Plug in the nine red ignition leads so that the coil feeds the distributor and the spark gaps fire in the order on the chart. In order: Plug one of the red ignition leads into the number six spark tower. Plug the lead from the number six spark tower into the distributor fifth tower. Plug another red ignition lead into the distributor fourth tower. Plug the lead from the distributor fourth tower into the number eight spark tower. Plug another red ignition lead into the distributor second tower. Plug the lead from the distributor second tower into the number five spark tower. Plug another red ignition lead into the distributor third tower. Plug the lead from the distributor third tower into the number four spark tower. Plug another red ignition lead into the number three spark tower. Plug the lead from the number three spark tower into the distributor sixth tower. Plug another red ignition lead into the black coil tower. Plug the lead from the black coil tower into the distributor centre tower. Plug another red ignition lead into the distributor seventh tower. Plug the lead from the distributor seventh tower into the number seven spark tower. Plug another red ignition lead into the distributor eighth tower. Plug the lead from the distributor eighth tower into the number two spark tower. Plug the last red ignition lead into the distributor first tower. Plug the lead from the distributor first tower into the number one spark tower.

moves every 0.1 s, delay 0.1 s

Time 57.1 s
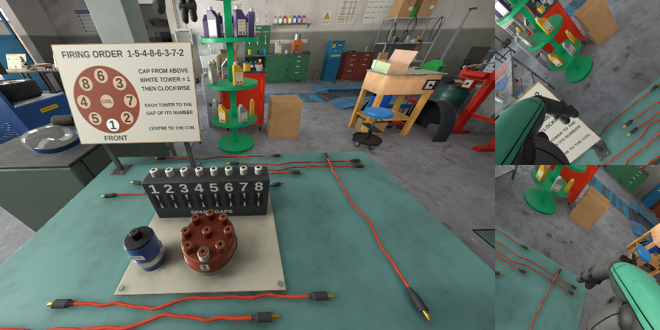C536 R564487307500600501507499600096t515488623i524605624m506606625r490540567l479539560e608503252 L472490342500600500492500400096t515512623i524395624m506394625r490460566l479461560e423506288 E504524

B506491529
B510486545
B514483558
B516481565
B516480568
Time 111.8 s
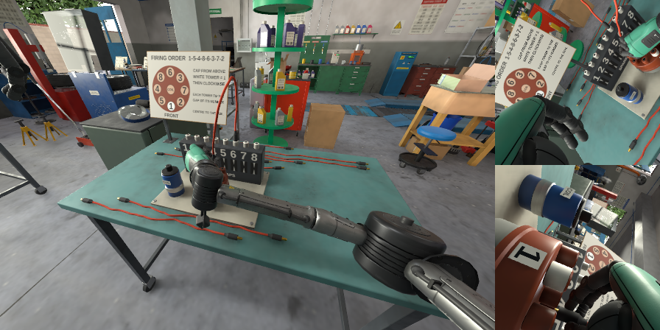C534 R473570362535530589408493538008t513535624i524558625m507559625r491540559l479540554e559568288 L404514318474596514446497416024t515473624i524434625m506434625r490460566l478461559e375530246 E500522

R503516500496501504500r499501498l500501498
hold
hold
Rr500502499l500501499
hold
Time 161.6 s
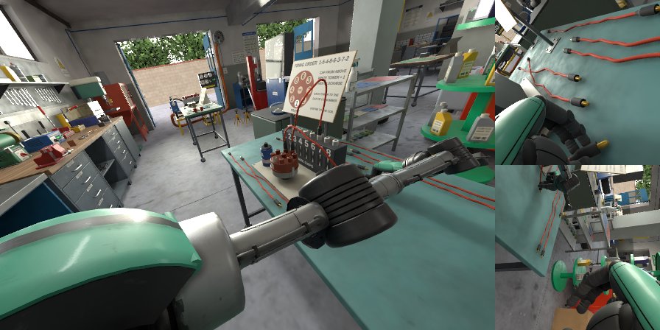C529 R627525209561578512491492599024t515527624i524566626m506566626r490541565l478539559e589561144 L597605359485599509500509400009t515465624i524442625m506442625r490460560l479460555e525548296 E551522

L500477502502504501500e489516517
L497470503504507502500e483519525
L494466503505511504500t502476491r500499498l500499498e480515527
L491464505508516506500
L488461508511520507500
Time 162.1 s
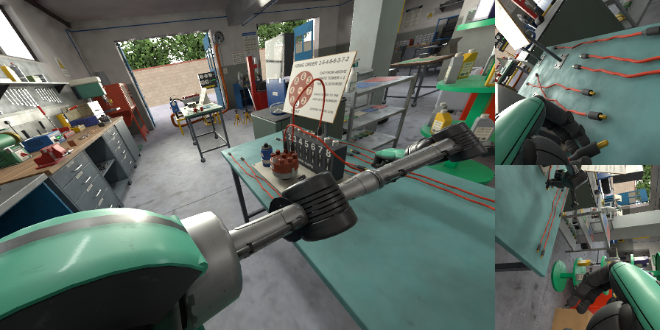C529 R627525209561578512491492599024t515527624i524566626m506566626r490541565l478539559e589562144 L596593361483597516490515402009t515465624i523441625m506442625r490459557l478459553e519556305 E551522

L485464509512522508500i498513495r500498499
L483468509513522508500
L483471509513522508500
L483473509513521509500
L482474509514521509500
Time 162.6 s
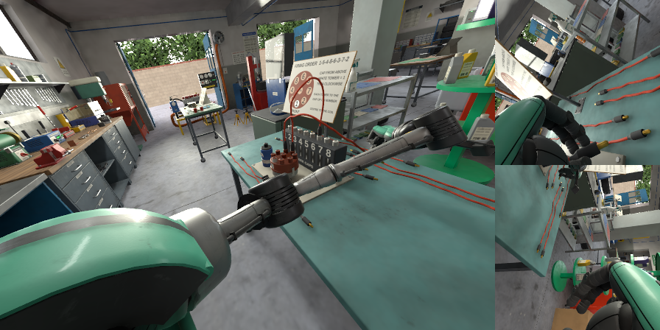C529 R627525209561578512491492599024t515527624i524566626m506566626r490541565l478539559e589562144 L588574367483588544451532419009t515465624i524442625m506442625r490457555l478458551e502563320 E551522

L482477508514521509500
L481478508514521509500
L481480508514521510500
L481480508515520510500
L481482508515520510500
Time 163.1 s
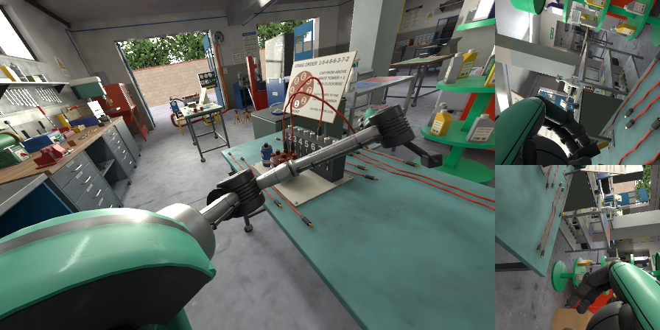C529 R627525209561578512491492599024t515527624i524566626m506566626r490541565l478539559e589562144 L579562372492570571420538454009t515465624i524442625m506442625r490457555l478458551e482564331 E551522

L482484508514520510500
L482485508514520510500
L482487509515519510500
L482489509515519510500
L483493510515520510500
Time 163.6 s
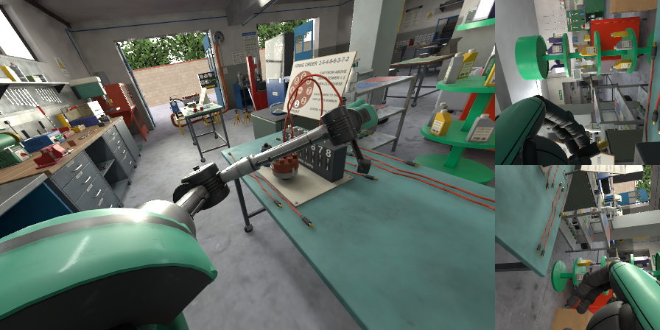C529 R627525209561578512491492599024t515527624i524566626m506566626r490541565l478539559e589562144 L570553377510547588404528496009t515465624i524442625m506441625r490457555l478458551e461559336 E551522

L485497512515520510500
L490505517515521509500
L494511520514520507500
L498514519511516504500
L501514516507511502500
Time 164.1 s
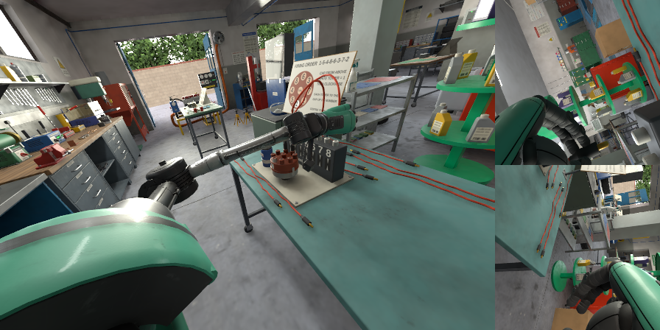C529 R627525209561578512491492599024t515527624i524566626m506566626r490541565l478539559e589562145 L565552384537526589407507537009t514465624i524442625m506441625r490457555l478458551e443552336 E551522

L502509510
L501503503501502500500
hold
hold
hold
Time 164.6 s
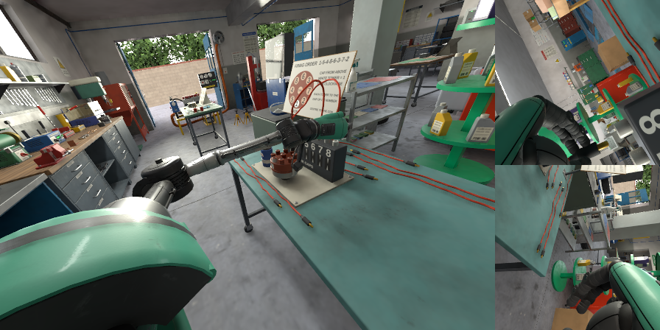C529 R627525209561578512491492599024t515527624i524566626m506566626r490541565l478539559e589562144 L566556388546520587411503546009t514465624i524442625m506441625r490457555l478458551e441551336 E551522

hold
hold
hold
hold
L501502499498500500500
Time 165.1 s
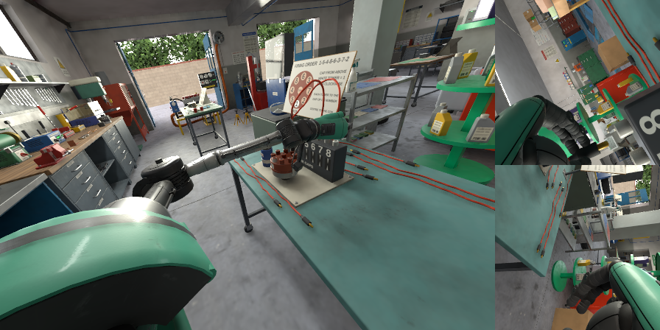C529 R627525209561578512491492599024t515527624i524566626m506566626r490541565l478539559e589562144 L566556388546520587411503546009t514465624i524442625m506441625r490457555l478458551e441551336 E551522

L502504499497500500500
L503506498496500500500
L502506498496500500500
L501504499
L500503500
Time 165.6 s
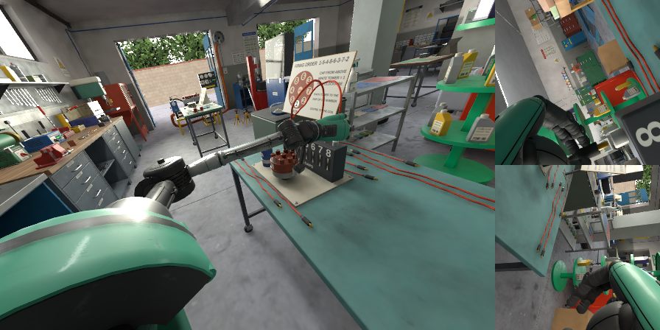C529 R627525209561578512491492599024t515527624i524566626m506566626r490541565l478539559e589562144 L567559387546525585411506546009t514465624i524442625m506441625r490457555l478458551e442551336 E551522

L500503500
L500504500
L500504500
L500504500
L499503500
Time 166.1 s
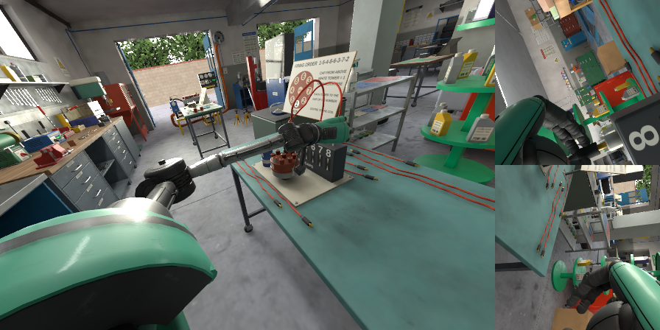C529 R627525209561578512491492599024t515527624i524566626m506566626r490541565l478539559e589562144 L567560387546525585411506546008t514465624i524442625m506441625r490457555l478458551e443552336 E551522

hold
hold
hold
hold
L500503501498500500500t504470486i497516493m500514493
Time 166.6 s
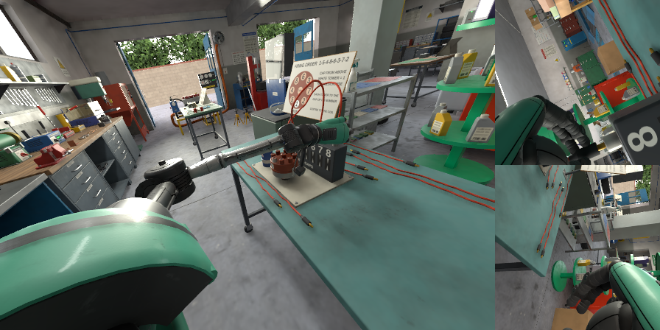C529 R627525209561578512491492599024t515527624i524566626m506566626r490541565l478539559e589562145 L567561387546525585411506546008t514465624i524442625m505441625r490457555l478458551e442552336 E551522

L500505501497500500500t504469486i497517493m500515493
L499508502496500499500t505468485i497518492m500516493
L499510502495500499500
L498510503494499499500
L498512503493499499500
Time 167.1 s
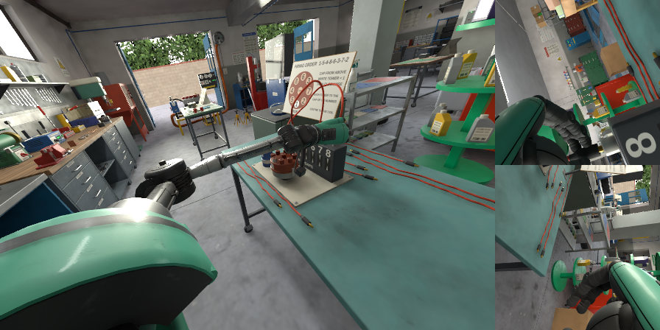C529 R627525209561578512491491599024t515527624i524566626m506566626r490541565l478539559e589562145 L568562387547529583412511546007t513465624i526444625m509441626r490457555l478458551e443553336 E551522

L498515504493500500500
L498516504494500500500t507467484
Lt507468485i495513495m496517492
L498515504497499502500
Lm496519490
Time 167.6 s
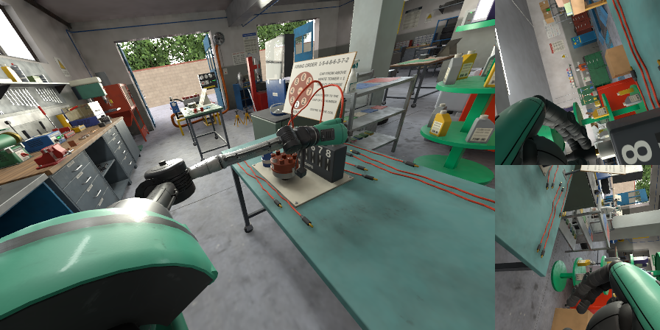C529 R627525209561578512491491599024t515527624i524566626m506566626r490541565l478539559e590562145 L568563387548533581413517545007t509464623i524445624m507440626r490457555l478458551e443553337 E551522

hold
Lt511469486i498514494
hold
L500501501500500500500
hold
Li498515493m505519489
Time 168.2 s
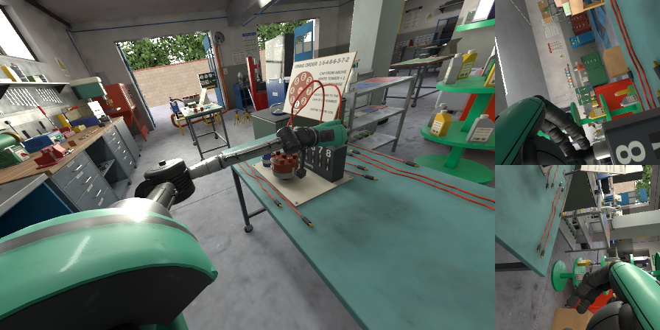C529 R627525209561578512491491599024t515527624i524566626m506566626r490541565l478539559e590562145 L567565387548534581412517545006t508464623i523445625m500441626r490457555l478458551e442553336 E551522

L500502502
L500501500
Lt507468485m495516491
hold
hold
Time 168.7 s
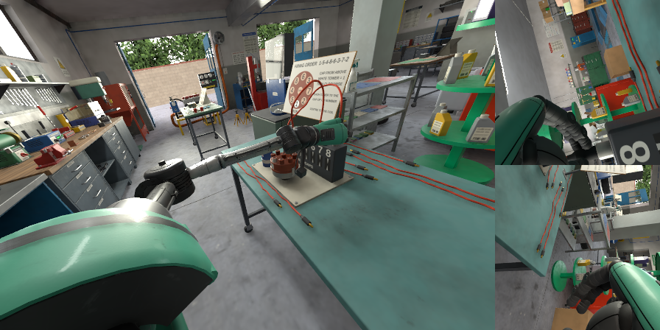C529 R627525209561578512491492599024t515527624i524566626m506566626r490541565l478539559e589562145 L567564387548534581412517545007t511465624i525446624m510441626r490457555l478458551e442553336 E551522

Lm498518491
hold
L500500500500500500500
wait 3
Lt507474490i496511495m499515493
Lt503490497i498504498m500506497
Lt500501500i501500500m500499500
Li501499500
Lt501501500i501498500m500498500
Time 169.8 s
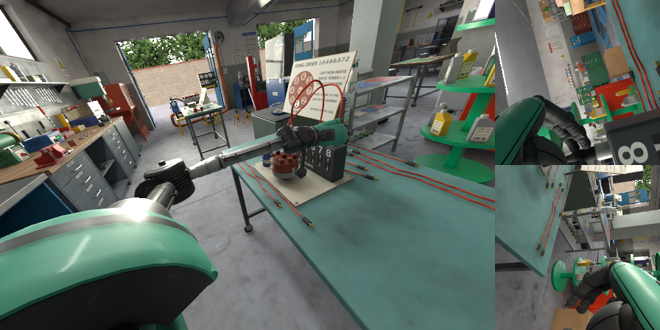C529 R627525209561578512491492599024t515527624i524566626m506566626r490541565l478539559e589562145 L567564387548534581412517545010t509467624i525445625m506439626r490457555l478458551e442553336 E551522

Lt501501500i500498500m500498500
Lt501504500i500494500m500495500r500501501l500500501
Lt504505500i500493500m500496499r500502504l501502503
Lt504504500i499494501m500499499l501503504
Lt504501500r500502506l500501504
Lr500500504l500500503
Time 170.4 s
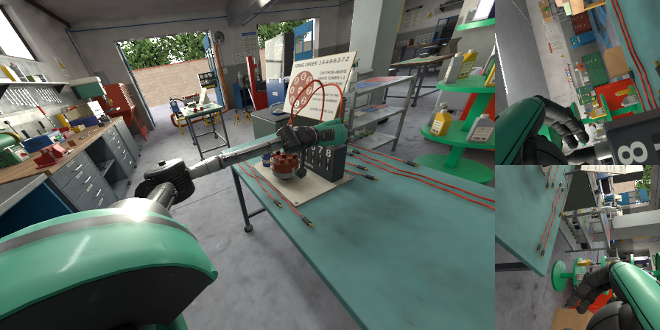C529 R627525209561578512491492599024t515527624i524566626m506566626r490541565l478539559e589562144 L567564387548534581412517545022t513472624i524436625m506434626r490459559l478461555e442553336 E551522

L499501502504500504500r500500503l500500503
L499503504508500508500r500500502
L499501504510500508500r500500502
L500498502510500507500r500500502l501500501
L500497501507500505500r500500502l501500501
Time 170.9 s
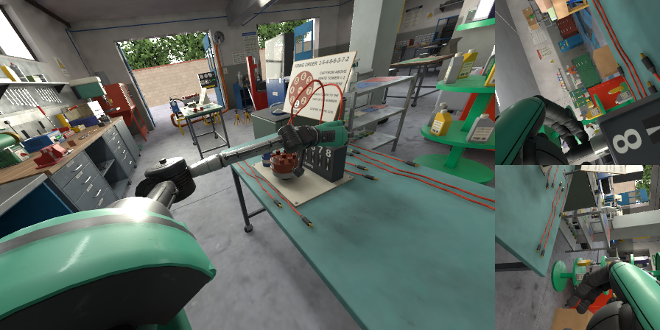C529 R627525209561578512491492599024t515527624i524566626m506566626r490541565l478539559e589562144 L567565388545529584411504546021t514471624i524435626m506435626r490459564l478461558e443552336 E551522

Lt501500501
Lr500501501l500500501
hold
hold
hold
L500500499
Li499501499
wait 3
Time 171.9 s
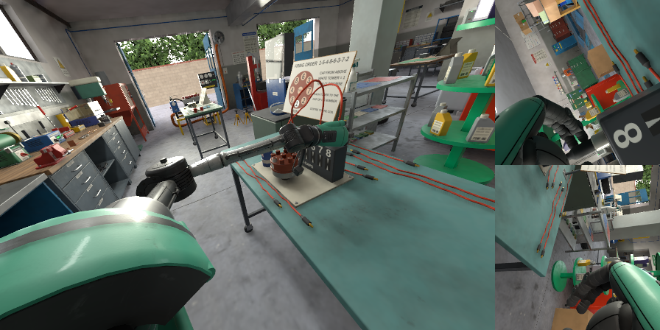C529 R627525209561578512491492599024t515527624i524566626m506566626r490541565l478539559e589562144 L567564388544527586411499546021t515471625i523435625m506435626r490460566l479461559e443551336 E551522

L501495497500500499500t500494500i500499500m500505500
L501490495501500498500
L500492496t500494500m500506500
Lt500498500i500499501m500506500
Lt500499499m500506499
Lt500496499m500501499
